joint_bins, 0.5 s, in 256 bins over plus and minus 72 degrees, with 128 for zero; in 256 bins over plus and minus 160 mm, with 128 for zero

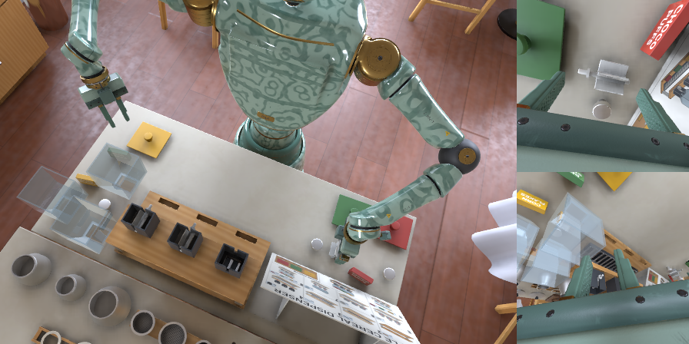R joints 79 93 -75 123 122 -76 -8, 391 -366 262, 23 35 -91, -83 56 0, 32. L joints 65 68 -86 104 94 -81 -22, 408 375 69, -1 1 -100, 100 8 -1, 103. Torso joints 330. Base. Camera 790 166 1153, -42 -10 -90, -38 92 7

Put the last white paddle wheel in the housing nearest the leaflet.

128 128 128 128 128 128 128 74 122 124 127 120 122 137 123 238 128 128 128 128
